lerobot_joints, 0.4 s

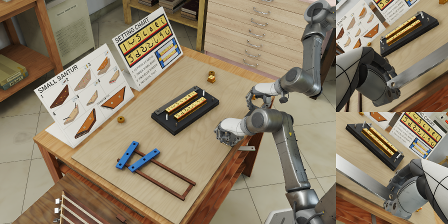R joints 60 42 -106 129 9 -89 120, 477 -89 918, 5 0 -100, 100 -5 5, 22, tips 16 33 133, 25 70 135, 9 70 135, -11 46 60. L joints 3 17 -37 125 -9 -85 38, 491 140 918, 4 0 -100, -100 6 -4, 22, tips 16 -33 133, 25 -71 135, 6 -71 134, -11 -47 60. Torso joints 856. Base. Camera 222 919 1843, 41 -59 -70, -82 -57 0
{"right_j1.pos": 59.9, "right_j2.pos": 42.3, "right_j3.pos": -106.4, "right_j4.pos": 129.1, "right_j5.pos": 8.6, "right_j6.pos": -89.1, "right_j7.pos": 120.3, "right_grip.pos": 21, "right_thumb_x.pos": 15.7, "right_thumb_y.pos": 32.7, "right_thumb_z.pos": 133.1, "right_index_x.pos": 25.1, "right_index_y.pos": 70.5, "right_index_z.pos": 135.0, "right_middle_x.pos": 8.5, "right_middle_y.pos": 70.4, "right_middle_z.pos": 134.5, "right_ring_x.pos": -10.9, "right_ring_y.pos": 46.2, "right_ring_z.pos": 60.1, "left_j1.pos": 3.0, "left_j2.pos": 16.6, "left_j3.pos": -37.0, "left_j4.pos": 125.3, "left_j5.pos": -9.0, "left_j6.pos": -85.5, "left_j7.pos": 37.6, "left_grip.pos": 21, "left_thumb_x.pos": 15.7, "left_thumb_y.pos": -33.1, "left_thumb_z.pos": 133.4, "left_index_x.pos": 25.0, "left_index_y.pos": -70.7, "left_index_z.pos": 135.0, "left_middle_x.pos": 6.5, "left_middle_y.pos": -71.0, "left_middle_z.pos": 134.3, "left_ring_x.pos": -10.9, "left_ring_y.pos": -46.7, "left_ring_z.pos": 60.4, "t1.pos": 855.5, "forward.pos": 0.0, "left.pos": 0.0, "turn_left.pos": 0.0}

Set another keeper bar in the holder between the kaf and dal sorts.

{"right_j1.pos": 64.1, "right_j2.pos": 42.5, "right_j3.pos": -101.6, "right_j4.pos": 118.3, "right_j5.pos": 17.3, "right_j6.pos": -79.8, "right_j7.pos": 116.4, "right_grip.pos": 7, "right_thumb_x.pos": 12.7, "right_thumb_y.pos": 67.7, "right_thumb_z.pos": 118.0, "right_index_x.pos": 23.1, "right_index_y.pos": 52.5, "right_index_z.pos": 129.0, "right_middle_x.pos": 5.7, "right_middle_y.pos": 52.1, "right_middle_z.pos": 126.3, "right_ring_x.pos": -10.8, "right_ring_y.pos": 45.8, "right_ring_z.pos": 60.5, "left_j1.pos": 15.5, "left_j2.pos": 16.3, "left_j3.pos": -32.1, "left_j4.pos": 112.1, "left_j5.pos": 1.2, "left_j6.pos": -82.1, "left_j7.pos": 34.6, "left_grip.pos": 7, "left_thumb_x.pos": 17.7, "left_thumb_y.pos": -70.1, "left_thumb_z.pos": 116.4, "left_index_x.pos": 22.6, "left_index_y.pos": -50.9, "left_index_z.pos": 128.0, "left_middle_x.pos": 5.8, "left_middle_y.pos": -53.7, "left_middle_z.pos": 126.9, "left_ring_x.pos": -10.8, "left_ring_y.pos": -46.8, "left_ring_z.pos": 60.4, "t1.pos": 855.5, "forward.pos": -0.1, "left.pos": -0.1, "turn_left.pos": 0.0}
